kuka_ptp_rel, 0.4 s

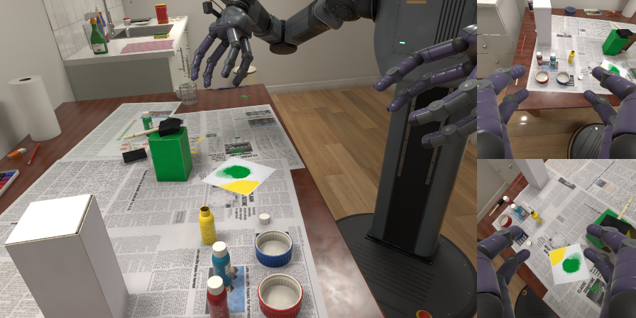R joints -42 52 66 137 -102 80 -68, 474 -389 305, 65 9 -76, -10 -97 -20, 103, tips 22 -65 176, 22 57 176, -22 57 176, -22 -57 176. L joints 19 53 -6 130 -102 69 -95, 546 80 337, 52 -63 -58, -76 -65 4, 105, tips 22 66 176, 22 -58 176, -22 -58 176, -22 58 176. Torso joints 590. Camera 1059 197 536, -64 -58 -49, -64 76 -7

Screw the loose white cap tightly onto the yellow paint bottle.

R: PTP_REL {A1 -0.27, A2 12.10, A3 -6.31, A4 -0.03, A5 -1.77, A6 1.55, A7 7.00}
R: GRIP(71.5)
R: SET_thumb({thumb_x 0.0, thumb_y 12.3, thumb_z -0.1})
R: SET_index({index_x 0.0, index_y -15.2, index_z -0.1})
R: SET_middle({middle_x 0.0, middle_y -15.2, middle_z -0.1})
R: SET_ring({ring_x 0.0, ring_y 15.2, ring_z -0.1})
L: PTP_REL {A1 0.59, A2 -0.97, A3 -3.51, A4 1.91, A5 -6.29, A6 -1.78, A7 4.54}
L: GRIP(73.0)
L: SET_thumb({thumb_x 0.0, thumb_y -12.1, thumb_z 0.0})
L: SET_index({index_x 0.0, index_y 14.8, index_z 0.0})
L: SET_middle({middle_x 0.0, middle_y 14.8, middle_z 0.0})
L: SET_ring({ring_x 0.0, ring_y -14.8, ring_z 0.0})
